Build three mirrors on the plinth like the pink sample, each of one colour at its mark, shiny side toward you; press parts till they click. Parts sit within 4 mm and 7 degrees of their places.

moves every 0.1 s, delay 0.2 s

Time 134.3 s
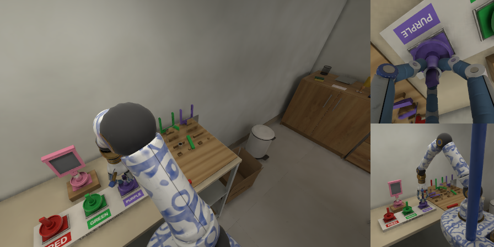C540 R431668345500600500409500542021t500482646i517509646m484509646e474551302

hold
Rt500504498i496497498m505497498
Rt500501500i499500500m501500500
Rt500499500i501501500m499500500
Rt500498500i501501500m498501500
Rt500498500i502501500
Rt500497500i502501500m498501500
Ri503501500m498501500
Rt500497500i502501500m497502500
hold
Rt500498500i501501500
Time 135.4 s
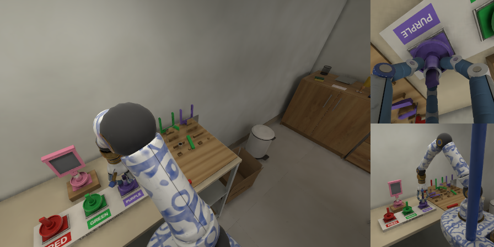C540 R431668345500600500409500542030t500477646i520511646m480511646e474551302

R501495500m499501500
R501487500
R503478502
R506470507
R514470515
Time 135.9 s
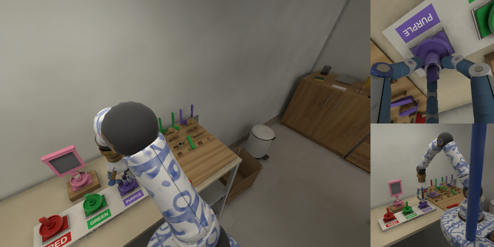C540 R431664345500600500409500542034t500475646i521512646m478512646e475550301

R522474524
R528481531
R534489537
R537496540
R536500540
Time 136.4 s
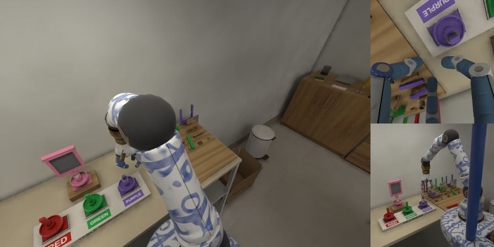C540 R442651357499600500409499542034t500475646i521512646m478513646e484546300

R536504540
R536506540
R537509540
R536510539
R536512538
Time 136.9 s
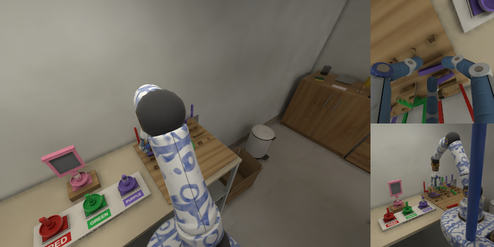C540 R461652379499600499409500542034t500475646i521512646m478513646e488550311

R535514538
R535516538
R534518538
R530520533
R525521527
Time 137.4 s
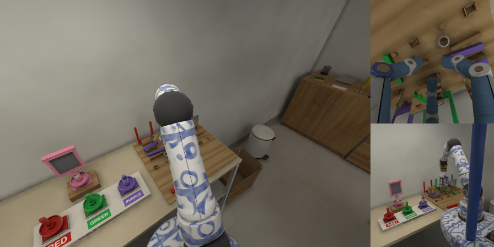C540 R481660400499600499409500542034t500475646i521512646m478513646e492559327

R518520519
R510517511
R503511505
hold
R500501500
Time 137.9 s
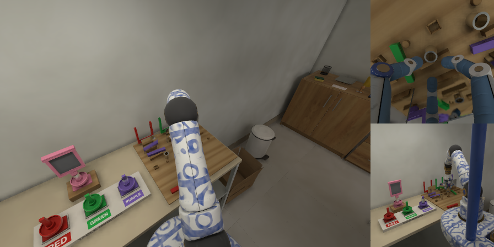C540 R491670411499600499409500542034t500475646i521512646m478513646e497570339

hold
hold
R501506499500500499500e495503501
R501513498e494505503
R501517499
R500518499
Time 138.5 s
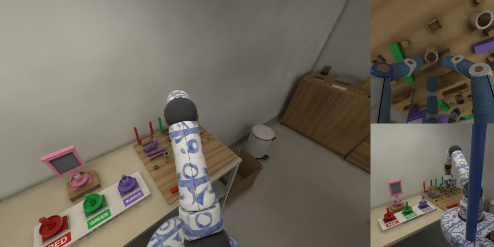C540 R491672411500600500409500542034t500475646i521512646m478513646e496571339

R500516500
R500511500
R500506500
R500504499
hold
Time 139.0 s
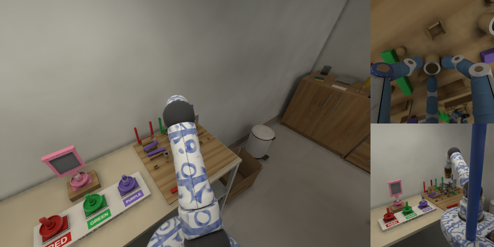C540 R491680411500600500409501542034t500475646i521512646m478513646e495575342

R500501500
R500500500t500502500i499499500m502499500
Rt500507500i494496500m507496500
Ri495497500m506497500
Rt500503499i495498498m505497498
